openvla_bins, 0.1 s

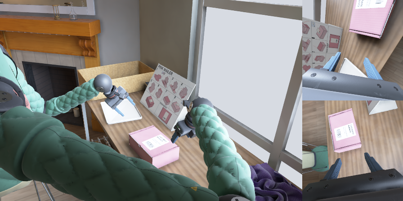R 127 156 1043, -25 59 77, 86 -23 46, 70. L -125 43 1293, 50 60 63, -70 70 -12, 70. Base. Camera 796, 0 -89 -45

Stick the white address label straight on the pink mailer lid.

done
